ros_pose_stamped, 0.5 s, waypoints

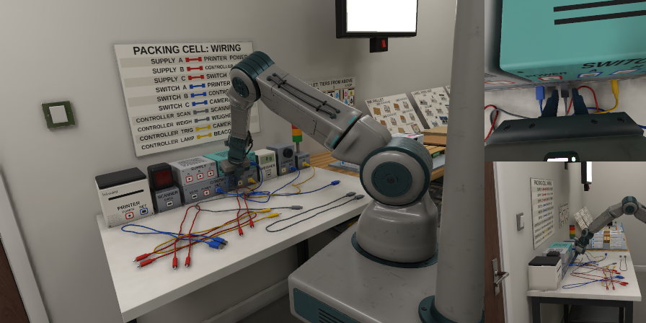R 730 -127 43, 46 -9 -88, -20 -98 0, 26. Base. Camera -139 569 415, 73 -64 -25, -68 -73 -10
pose: {position: {x: 0.7297, y: -0.1267, z: 0.0432}, orientation: {x: 0.965, y: -0.100, z: 0.241, w: 0.024}}
gripper: {position: 0.0257}
base: {forward: 0.0000, left: 0.0000, turn_left: 0.000}

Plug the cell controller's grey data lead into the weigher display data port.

pose: {position: {x: 0.6616, y: -0.1256, z: 0.0792}, orientation: {x: 0.921, y: -0.303, z: 0.232, w: 0.073}}
